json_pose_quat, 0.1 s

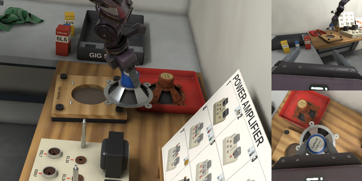R 459 -351 160, 42 -11 -90, -25 -97 0, 55. L 408 349 163, 38 -91 -15, -93 -37 -8, 110. Base. Camera -425 -1094 840, 66 53 -53, 67 -73 10
{"right": {"position": [0.459, -0.351, 0.160], "rotation": [0.030, 0.967, -0.123, 0.220], "gripper": 0.055}, "left": {"position": [0.408, 0.349, 0.163], "rotation": [0.338, 0.613, -0.449, 0.556], "gripper": 0.110}, "base": [0.000, 0.000, 0.000]}

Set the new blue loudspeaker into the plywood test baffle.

{"right": {"position": [0.450, -0.301, 0.161], "rotation": [0.027, 0.969, -0.110, 0.220], "gripper": 0.038}, "left": {"rotation": [0.338, 0.612, -0.449, 0.556]}}
